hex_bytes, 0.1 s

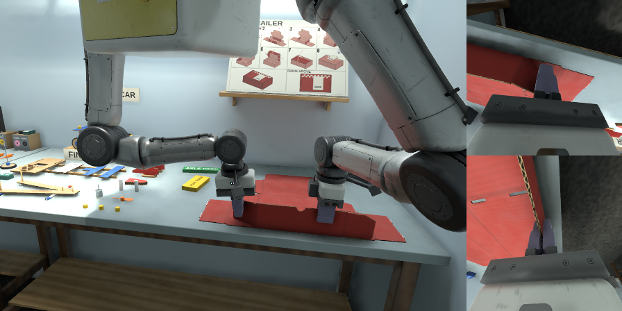R 243 340 647, 1 100 4, -14 4 -99, 2. L 27 342 673, 14 99 2, -98 13 13, 0. Base. Camera 395, 1 28 96, 100 -4 0

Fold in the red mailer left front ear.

800800800800800800FFF73E76B8167FD8337F6FFF800800800
